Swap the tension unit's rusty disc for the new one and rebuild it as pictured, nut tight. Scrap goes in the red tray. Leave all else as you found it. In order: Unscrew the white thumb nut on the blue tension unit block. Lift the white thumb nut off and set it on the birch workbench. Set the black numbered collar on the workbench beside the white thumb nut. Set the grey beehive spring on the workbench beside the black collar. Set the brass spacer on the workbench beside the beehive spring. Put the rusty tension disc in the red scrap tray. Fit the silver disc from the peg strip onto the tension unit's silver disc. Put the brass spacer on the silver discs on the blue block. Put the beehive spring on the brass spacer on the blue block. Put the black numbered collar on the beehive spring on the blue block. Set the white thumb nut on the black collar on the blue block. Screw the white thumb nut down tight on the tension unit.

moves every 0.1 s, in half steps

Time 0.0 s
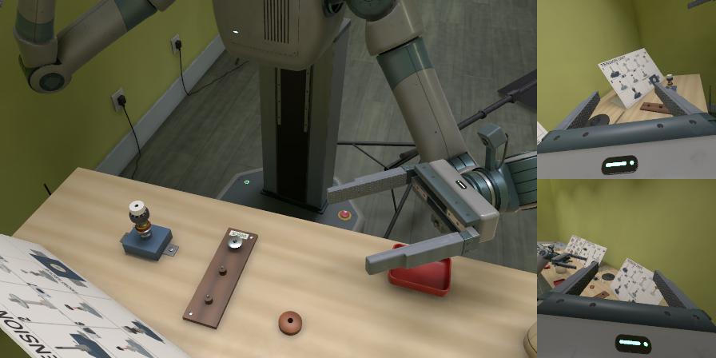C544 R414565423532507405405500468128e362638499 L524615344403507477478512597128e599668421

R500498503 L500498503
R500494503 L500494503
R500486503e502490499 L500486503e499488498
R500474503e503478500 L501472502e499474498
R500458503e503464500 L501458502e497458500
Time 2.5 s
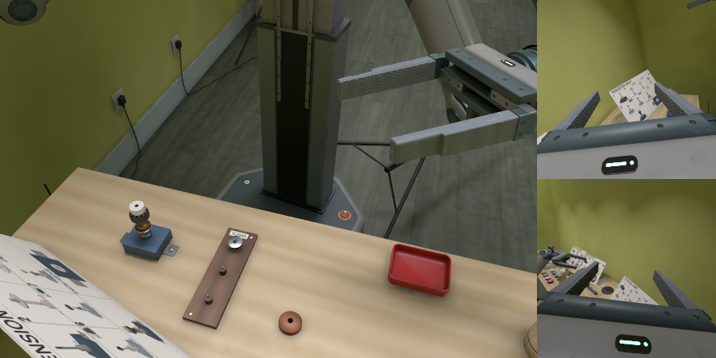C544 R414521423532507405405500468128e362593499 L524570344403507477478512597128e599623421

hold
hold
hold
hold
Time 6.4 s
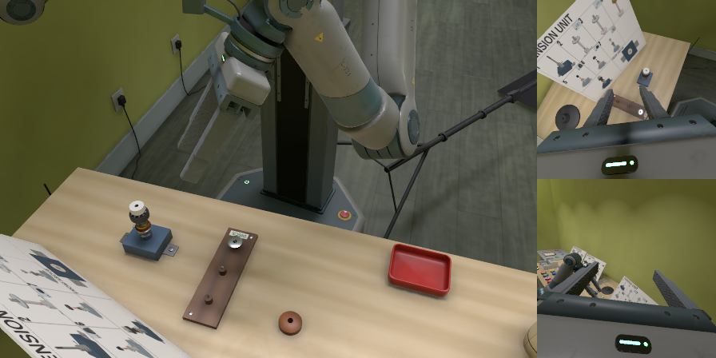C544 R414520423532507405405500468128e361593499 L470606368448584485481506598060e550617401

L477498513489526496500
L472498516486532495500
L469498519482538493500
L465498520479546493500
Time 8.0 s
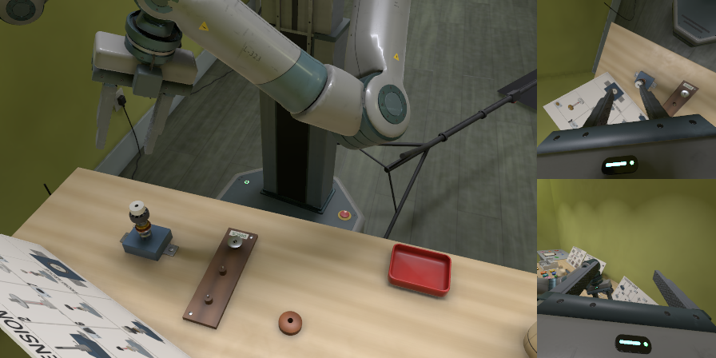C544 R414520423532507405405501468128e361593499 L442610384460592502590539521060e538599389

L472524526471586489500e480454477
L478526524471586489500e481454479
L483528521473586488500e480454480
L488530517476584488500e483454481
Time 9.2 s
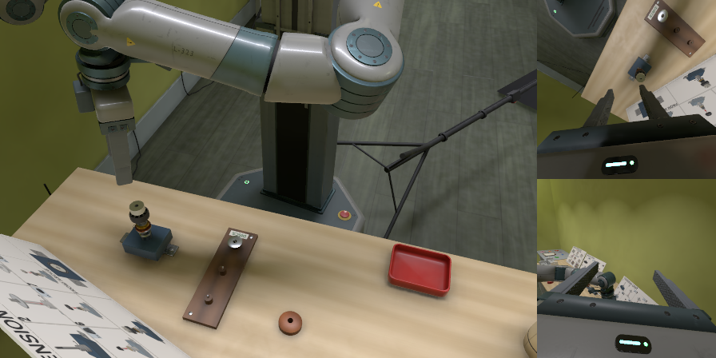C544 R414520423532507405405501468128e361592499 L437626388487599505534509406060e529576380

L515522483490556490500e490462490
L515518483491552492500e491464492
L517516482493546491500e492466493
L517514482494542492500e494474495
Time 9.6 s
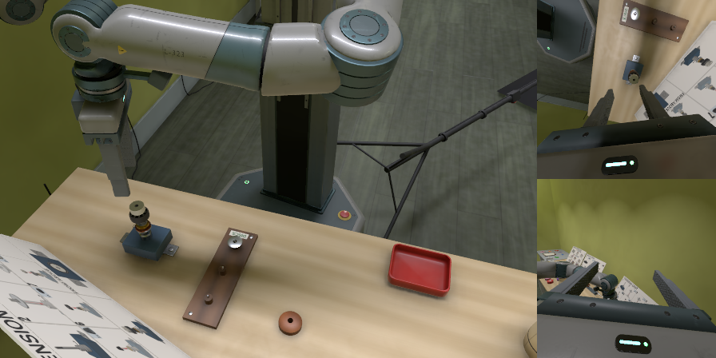C544 R414520423532507405405501468128e361592499 L439630386493600503504503400060e528570378

L515512481494536492500e489474496
L513510485495532494500e492478496
L512508486498528494500e493482498
L511506489499522496500e496486498
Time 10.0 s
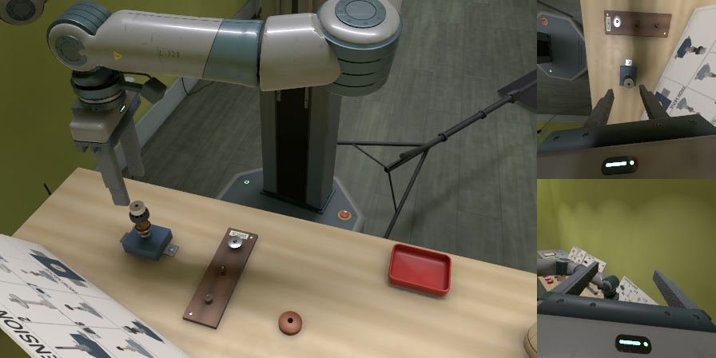C544 R414520423532507405405501468128e361593499 L441632383498600501484500401060e527566377

L510504490498518497500e496488498
L508502491498512497500e494490499
L506500495499508498500e497494500
hold
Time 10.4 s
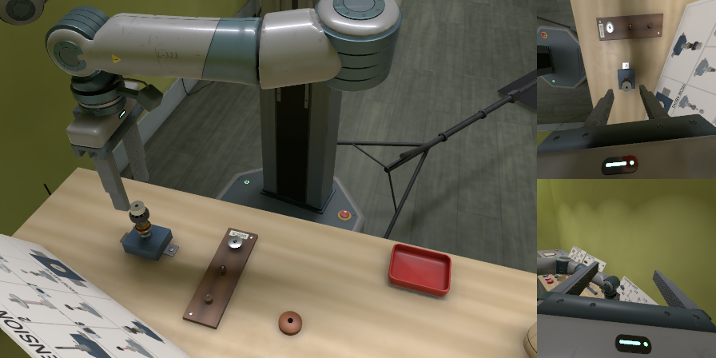C544 R414520423532507405405501468128e361592499 L442633381500600500475500403060e527564377

hold
hold
L503502500500524500482
L503508500500552500500
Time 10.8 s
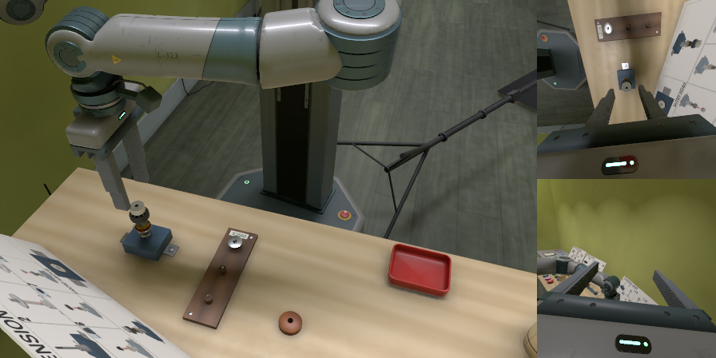C544 R414520423532507405405501468128e361593499 L442633381500600500469500405042e527564377

L501514502500590500500
L501518502500616500500
L501520502500634500500
L503522500500640500500e497492500
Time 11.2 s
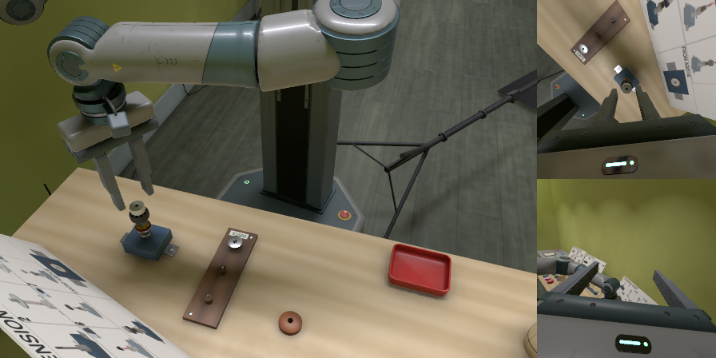C544 R414520423532507405405501468128e361593499 L442636381501600500417501444042e527564377

L503522500498642501500
L503522500498642501500
L503520500500642500500
L503520500500638500500
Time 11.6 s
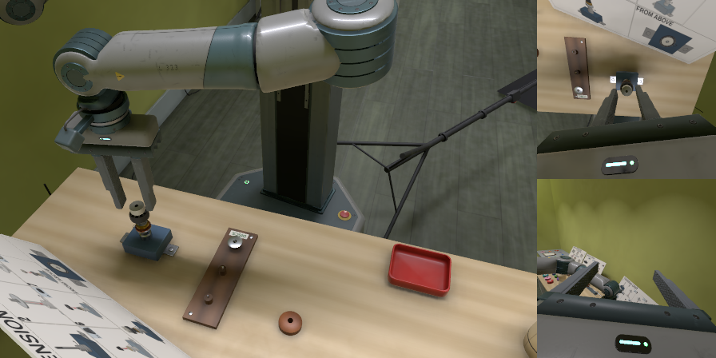C544 R414520423532507405405501468128e361593499 L442640381500600500401500512042e526563377

L503518500500622500500
L502514503500598500500
L504508502500560500500
L501502502501530502500e500496500
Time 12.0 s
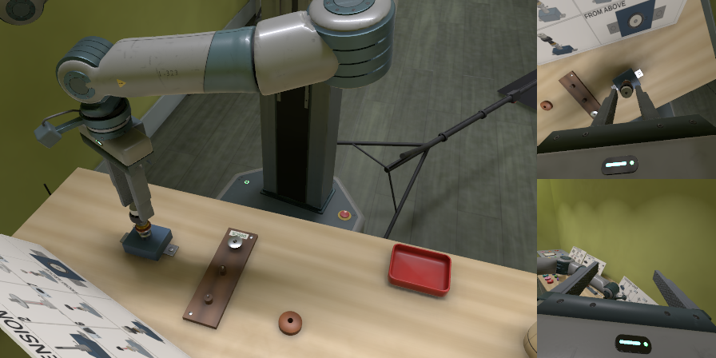C544 R414520423532507405405501468128e361592499 L442643381500600500427500569042e526563377

L503500500
hold
hold
hold
L503498500500500500460
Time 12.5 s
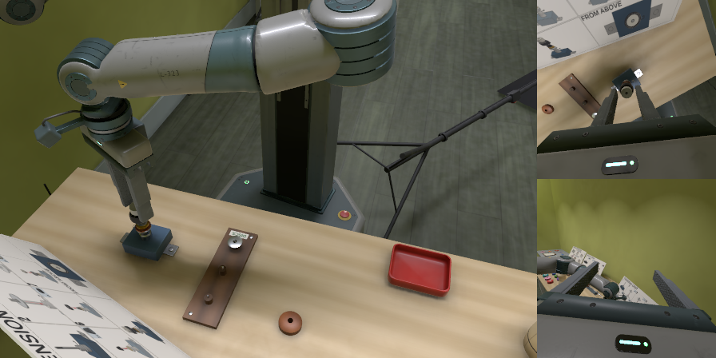C544 R414520423532507405405501468128e361593499 L442643381500600500429500570042e526562377

L503498500500500500460
L501498502500500500460
L503498500
L503498500499476498500
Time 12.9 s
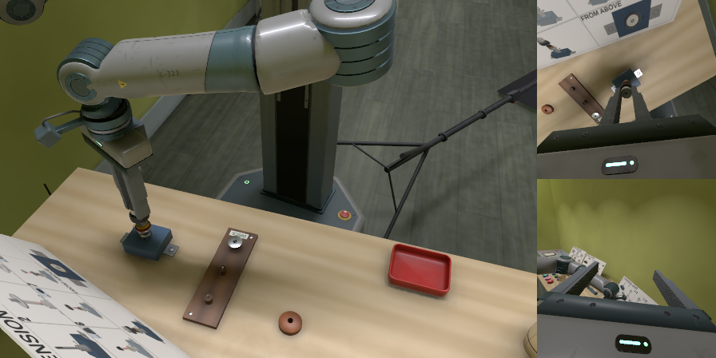C544 R414520423532507405405501468128e361593499 L442643381500600501429499570023e526562377

L503498500499434498500
L503498500500394500500
L503498500500372500500
L503498500500364500500e498516504
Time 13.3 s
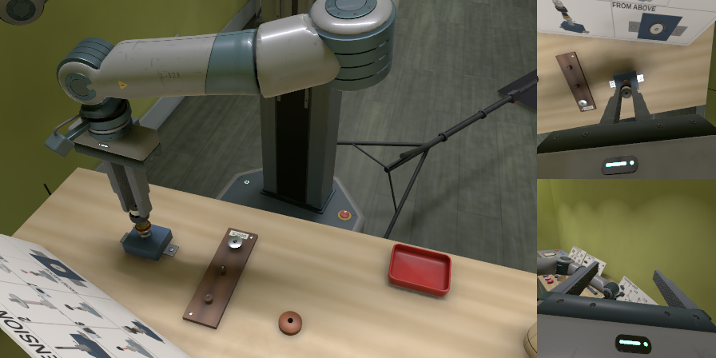C544 R414520423532507405405501468128e361593499 L442643381500600500404500529023e527564377

L503498500500364500500
L503498500500364500500
L503498500500364500500
L503498500500364500500e501516504
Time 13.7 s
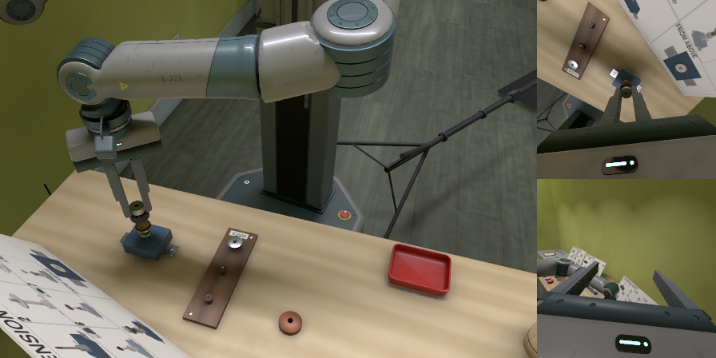C544 R414520423532507405405501468128e361593499 L442643381500600500412500453023e527567378

L503498500500364500500
L503498500500364500500
L503498500500364500500
L503498500500364500500e498520507
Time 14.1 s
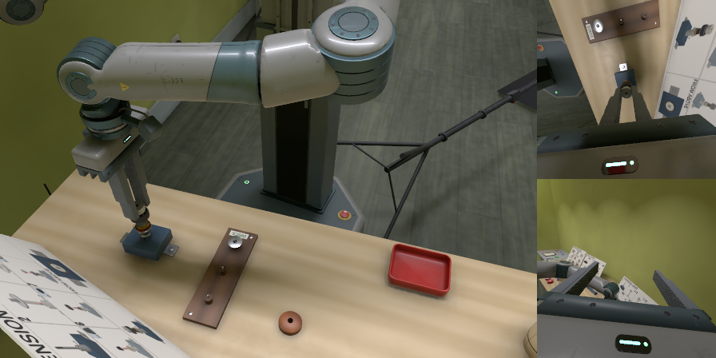C544 R414520423532507405405501468128e361593499 L442643381500600500471500404023e527570379

L504498502500362500500
L504498502500362500500
L504498502500364500500
L504498502500364500500e497526510
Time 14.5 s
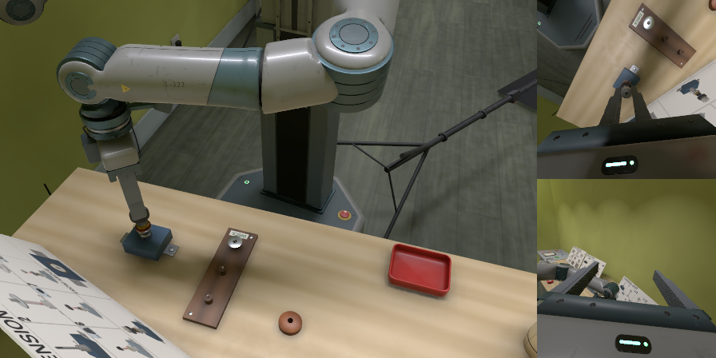C544 R414520423532507405405501468128e361592499 L442643381500600500548500412023e527574380

L504498502500364500500
L504498502500364500500
L504498502500364500500e496526511
L504498502501364502500
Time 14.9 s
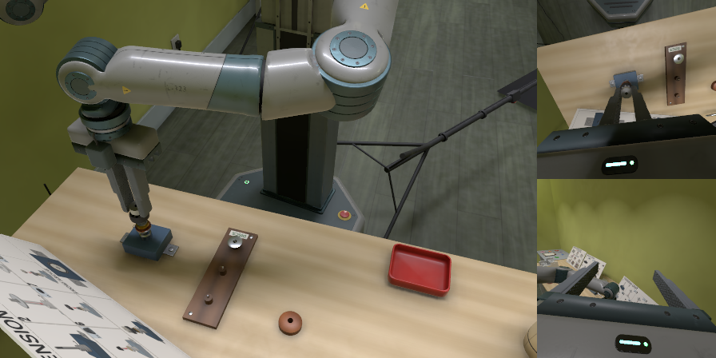C544 R414520423532507405405501468128e361592499 L442643381500600500596500472023e527579381

L504498502500364503500
L503498500498364501500
L503498500498364501500e494530515
L503498500498364501500
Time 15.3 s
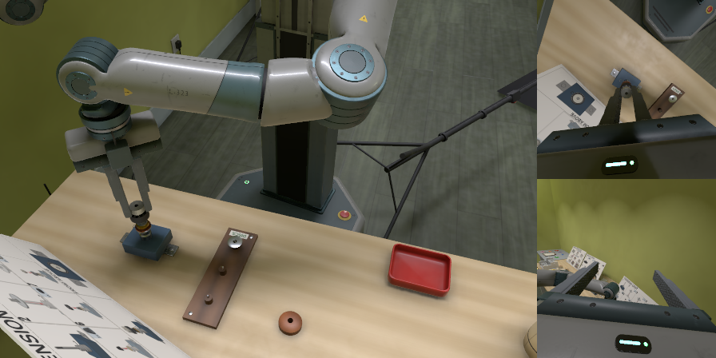C544 R414520423532507405405501468128e361592499 L442643381500600500587500549023e526584384

L503498500500364503500
L503498500500386503500
L503498500498428501500
hold
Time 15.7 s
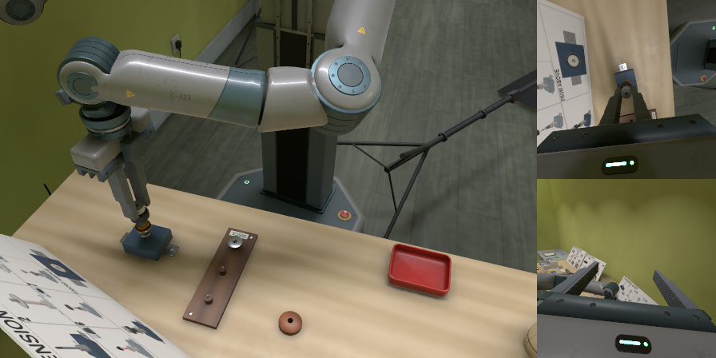C544 R414520423532507405405501468128e361592499 L442643381500600500538500592023e526589386

L503498500500492500500
hold
hold
L503498500500500500514
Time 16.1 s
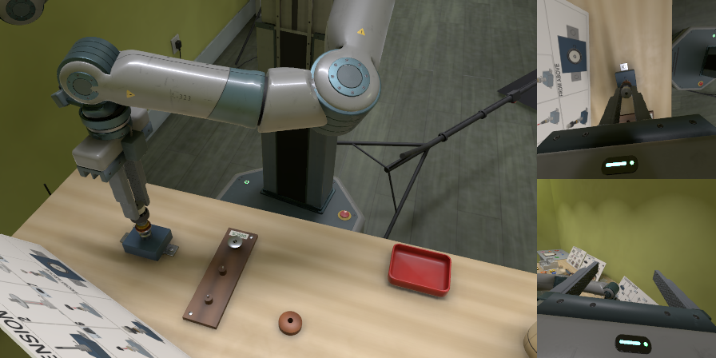C544 R414520423532507405405501468128e361592499 L442643381500600500535500594026e526589387

L503498500500500500510
hold
hold
L502498503498508501500
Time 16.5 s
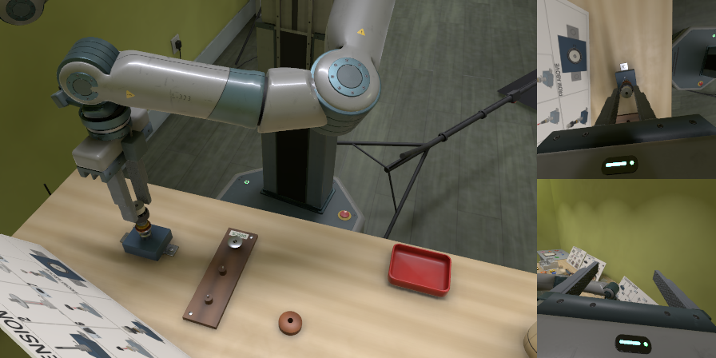C544 R414520423532507405405501468128e361593499 L442643381500600500535500594033e526589387

L502498503498546501500e503482490
L503498500500590500500
L503496500500624500500
L503496500502636499500
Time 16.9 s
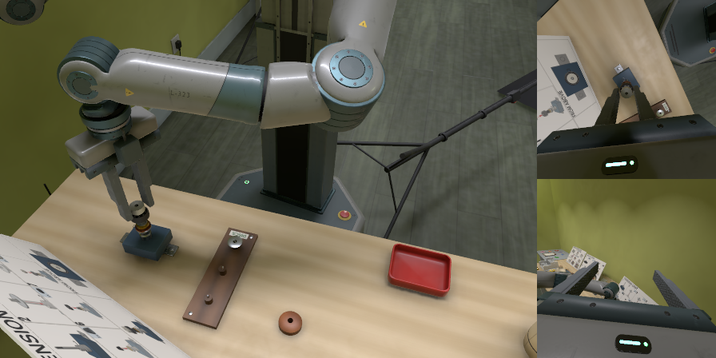C544 R414520423532507405405501468128e361593499 L442643381500600500575500566033e526586385

L504498502500640500500
L503498500500642500500e501464484
L504498502500642500500
L503496500500642500500
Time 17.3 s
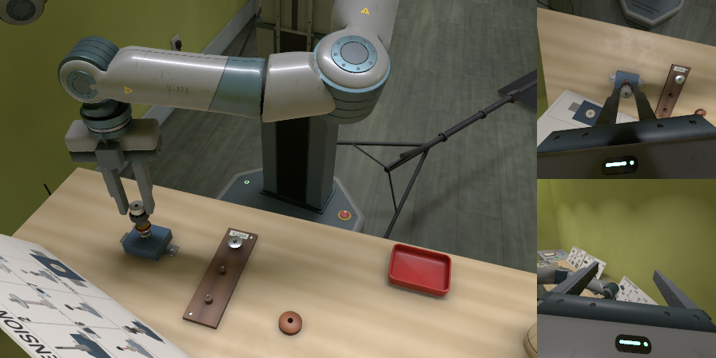C544 R414520423532507405405501468128e361593499 L442643381500600500599500490033e527580382

L501498502502640499500
L503498500502642499500e497468490
L501498502500642500500
L503496500500642500500
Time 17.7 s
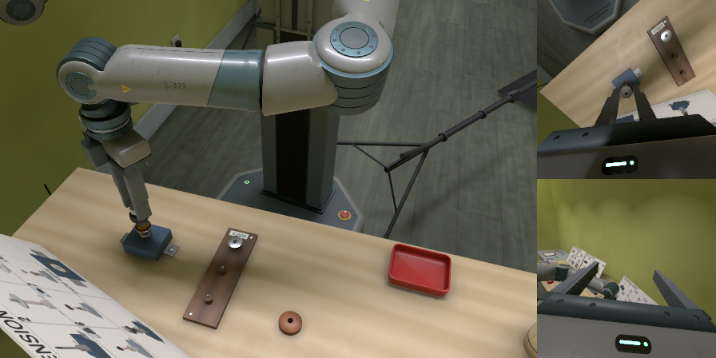C544 R414520423532507405405501468128e361593499 L442643381500600500560500420033e527575380

L504498502500642500500
L503498500500640500500
L503500500500642500500e495474494
L503498500500642500500
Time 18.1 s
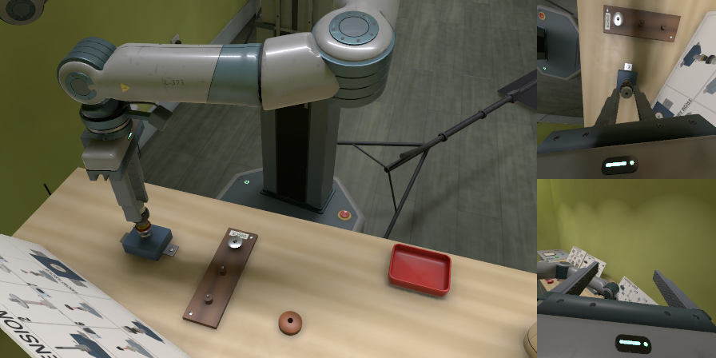C544 R414520423532507405405501468128e361593499 L442643381500600500483500402033e527571379

L503496500500642500500
L504498502500640500500
L503496500500640500500
L503498500500642500500
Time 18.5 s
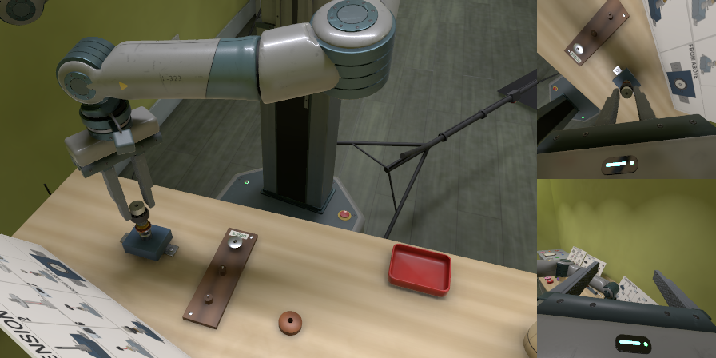C544 R414520423532507405405501468128e361593499 L442643381500600500422500437033e527567378

L501498502500642500500e495478496
L501498502500642500500
L503498500500642500500
L503498500500642500500
